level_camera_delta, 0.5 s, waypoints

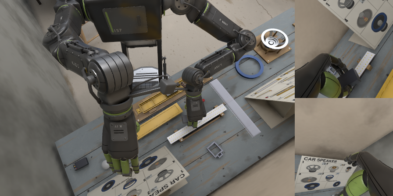R -75 489 65, 0 100 1, 0 1 -100, 96, tips 15 -12 123, 21 106 124, 4 106 125, -13 107 122, -28 104 102. L 120 841 231, 2 100 -2, -13 2 99, 29, tips 15 -24 124, 24 -68 125, 6 -68 125, -10 -42 56, -22 -42 51. Base. Camera 951, -8 93 37, 100 8 0

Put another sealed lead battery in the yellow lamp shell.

R500500500500500500500t500500500 L384527607500460500485t503471490i498515495m500513495r500500501l500500500 B500500500
